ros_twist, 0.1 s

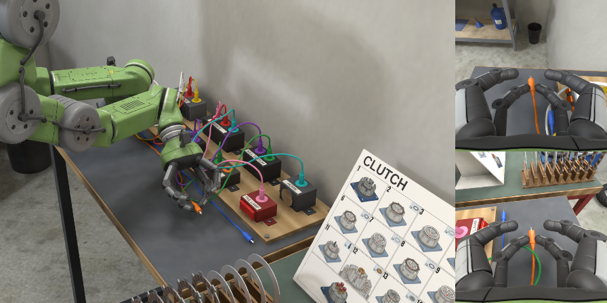R 395 -236 73, -9 -82 -57, -99 12 0, 36, tips 18 -26 131, 18 26 130, -18 13 145, -18 -10 145. L 421 330 74, -2 82 -57, 100 2 0, 36, tips 18 26 131, 18 -26 130, -18 -8 144, -18 14 146. Base. Camera -161 -1246 904, 45 72 -52, 85 -53 1

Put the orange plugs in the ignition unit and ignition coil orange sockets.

right_twist: {linear: {x: 0.000, y: 0.000, z: 0.000}, angular: {x: 0.00, y: 0.00, z: 0.00}}
right_gripper: {position: 0.036}
right_thumb: {thumb_x: 0.000, thumb_y: 0.000, thumb_z: 0.000}
right_index: {index_x: 0.000, index_y: 0.000, index_z: 0.000}
right_middle: {middle_x: 0.000, middle_y: 0.000, middle_z: 0.000}
right_ring: {ring_x: 0.000, ring_y: 0.000, ring_z: 0.000}
left_twist: {linear: {x: 0.000, y: 0.000, z: 0.000}, angular: {x: 0.00, y: 0.00, z: 0.00}}
left_gripper: {position: 0.037}
left_thumb: {thumb_x: 0.000, thumb_y: 0.000, thumb_z: 0.000}
left_index: {index_x: 0.000, index_y: 0.000, index_z: 0.000}
left_middle: {middle_x: 0.000, middle_y: 0.000, middle_z: 0.000}
left_ring: {ring_x: 0.000, ring_y: 0.000, ring_z: 0.000}
cmd_vel: {linear: {x: 0.000, y: 0.000}, angular: {z: 0.00}}
